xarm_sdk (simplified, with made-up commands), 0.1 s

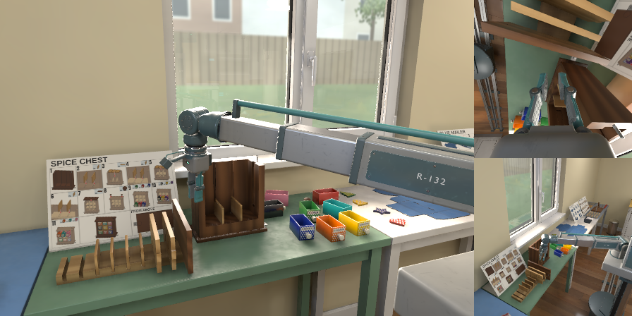R 670 470 988, 12 1 -99, 94 33 12, 20. Base. Camera -250 652 1318, 92 -31 -23, -32 -95 0
arm.set_servo_cartesian([669.6, 470.3, 987.7, 173.2, 2.0, 109.4])
arm.set_gripper_position(176)
base.move(0.0, 0.0, 0.0)

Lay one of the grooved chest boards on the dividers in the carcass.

arm.set_servo_cartesian([668.7, 511.6, 988.1, 176.3, 3.2, 133.5])
